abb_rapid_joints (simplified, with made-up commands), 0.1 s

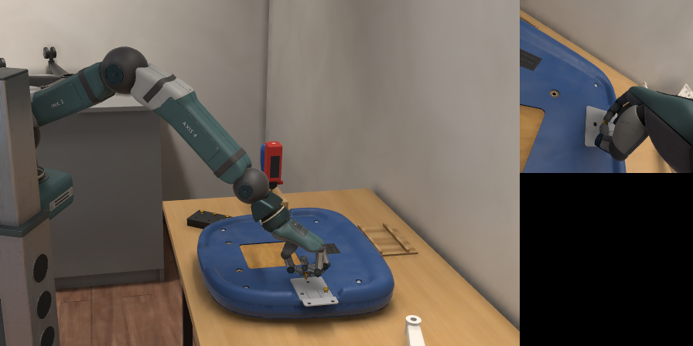R joints 96 53 81 6 0, 5 -700 80, 0 -6 -100, -10 -99 6, 1, tips 18 34 106, 19 56 108, 7 43 70. Torso joints 560. Base. Camera -1284 -861 787, 92 19 -34, 21 -98 3
MoveAbsJ [95.7,52.9,80.7,5.9,0.1], v10, fine, tool0;
g_MoveTo 0.8;
Set_thumb [17.6,34.0,106.2];
Set_index [18.5,56.3,108.0];
Set_middle [6.8,43.3,70.2];
Set_torso [560.3];
Set_base [0.0,0.0,0.0];

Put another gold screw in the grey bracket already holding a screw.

MoveAbsJ [95.7,52.9,80.7,6.1,0.1], v20, fine, tool0;
g_MoveTo 0.0;
Set_thumb [17.5,34.7,105.7];
Set_index [18.5,55.1,107.7];
Set_middle [6.7,43.2,70.9];
